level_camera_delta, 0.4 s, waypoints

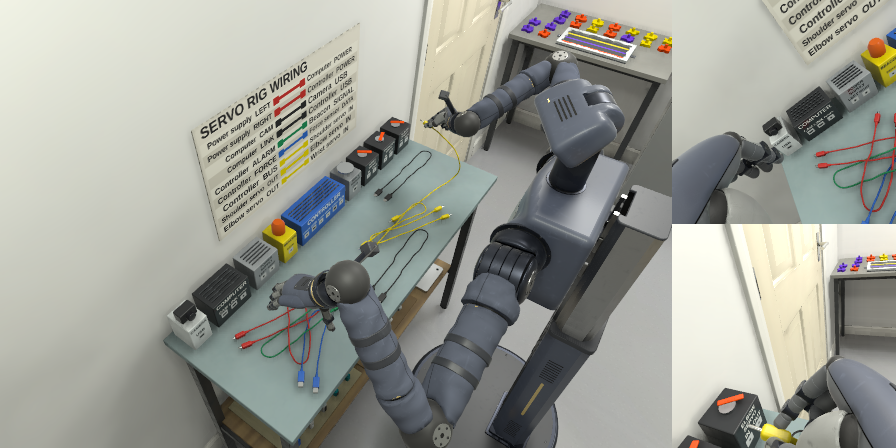R 305 956 1346, -59 69 41, 54 -4 84, 0, tips 16 36 123, 16 58 124, 7 45 63, -10 43 56, -22 42 51. L -57 850 557, 0 100 0, 82 0 -57, 96, tips 15 12 123, 21 -106 124, 4 -106 125, -13 -107 122, -28 -104 102. Base. Camera 1172, 0 73 68, 100 0 0

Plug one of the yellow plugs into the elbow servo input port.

R492646567487510478499t504525489i505475488m500500500r500499500l500500500 L500500500 B500500500
